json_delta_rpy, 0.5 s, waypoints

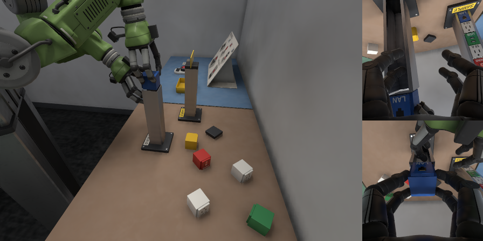R 312 -161 287, 12 -10 -99, 65 76 0, 39, tips 18 -27 146, 18 27 146, -18 27 146, -18 -27 146. L 323 -107 205, 55 -47 -69, 76 63 17, 64, tips 18 40 147, 18 -40 147, -18 -40 147, -18 40 147. Base. Camera 127 -647 492, 42 68 -60, 85 -52 -1

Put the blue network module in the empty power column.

{"right": {"position": {"x": 0.1, "y": -0.4, "z": -12.0}, "grip": 0.19, "thumb": {"thumb_x": 0.0, "thumb_y": 22.6, "thumb_z": -8.0}, "index": {"index_x": 0.0, "index_y": -32.5, "index_z": -13.0}, "middle": {"middle_x": 0.0, "middle_y": -32.5, "middle_z": -13.5}, "ring": {"ring_x": 0.0, "ring_y": 32.0, "ring_z": -13.0}}, "left": {"position": {"x": -0.1, "y": -0.2, "z": 0.0}, "thumb": {"thumb_x": 0.0, "thumb_y": 0.6, "thumb_z": 0.3}, "index": {"index_x": 0.0, "index_y": -0.3, "index_z": 0.0}, "middle": {"middle_x": 0.0, "middle_y": -0.3, "middle_z": 0.0}, "ring": {"ring_x": 0.0, "ring_y": 0.4, "ring_z": 0.3}}}
